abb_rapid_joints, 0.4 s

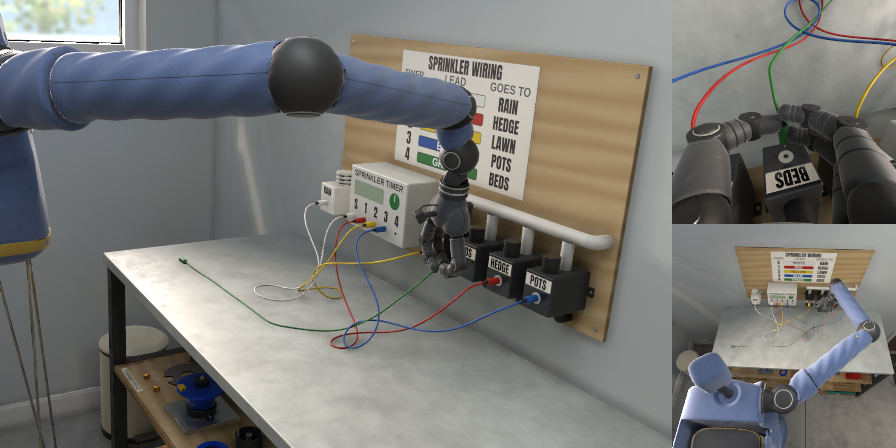R joints 105 55 -115 79 -69 18 36, 876 -520 1066, 11 19 -98, 16 97 20, 0, tips 0 -14 158, 15 2 160, -15 14 161. Torso joints 805. Base. Camera -160 -1661 1583, 53 80 -27, 84 -54 6
MoveAbsJ [105.4,54.6,-114.9,78.9,-69.0,17.9,35.9], vmax, fine, tool0;
g_MoveTo 0.0;
Set_thumb [0.0,-13.8,158.3];
Set_index [15.2,2.4,160.1];
Set_middle [-15.2,13.9,161.0];
Set_torso [805.0];
Set_base [0.0,0.0,0.0];

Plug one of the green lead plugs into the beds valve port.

MoveAbsJ [104.8,52.4,-114.9,75.1,-69.2,19.3,34.0], vmax, fine, tool0;
Set_thumb [0.0,-0.6,150.3];
Set_index [15.2,-6.7,153.7];
Set_middle [-15.2,-0.1,153.9];
